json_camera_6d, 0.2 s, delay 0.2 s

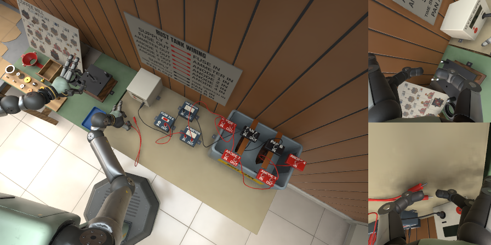R -320 -19 1249, 32 -4 95, -51 -85 13, 21, tips 0 -20 128, 23 103 129, 0 19 131, -23 103 129. L -475 -214 1043, 60 -54 59, 2 75 67, 23, tips 0 21 129, 23 -103 129, 0 -19 130, -23 -102 129. Base. Camera 1969, -1 -27 -96
{"right": {"position": [-0.320, -0.019, 1.249], "rotation": [-0.802, 0.523, 0.288, -0.507, -0.852, 0.133], "gripper": 0.021, "thumb": [0.000, -0.020, 0.128], "index": [0.023, 0.103, 0.129], "middle": [0.000, 0.019, 0.131], "ring": [-0.023, 0.103, 0.129]}, "left": {"position": [-0.475, -0.214, 1.043], "rotation": [0.798, 0.391, -0.459, 0.018, 0.746, 0.665], "gripper": 0.023, "thumb": [0.000, 0.021, 0.129], "index": [0.023, -0.103, 0.129], "middle": [0.000, -0.019, 0.130], "ring": [-0.023, -0.102, 0.129]}, "base": [0.000, 0.000, 0.000]}

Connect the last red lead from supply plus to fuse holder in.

{"right": {"position": [-0.319, -0.025, 1.221], "rotation": [-0.805, 0.518, 0.290, -0.504, -0.854, 0.126], "gripper": 0.023, "thumb": [0.000, -0.021, 0.129], "index": [0.023, 0.103, 0.128], "middle": [0.000, 0.019, 0.131], "ring": [-0.023, 0.103, 0.128]}, "left": {"position": [-0.474, -0.215, 1.042], "rotation": [0.798, 0.391, -0.459, 0.018, 0.746, 0.666], "gripper": 0.022, "thumb": [0.000, 0.021, 0.129], "index": [0.023, -0.103, 0.130], "middle": [0.000, -0.020, 0.130], "ring": [-0.023, -0.102, 0.129]}, "base": [0.000, 0.000, 0.000]}
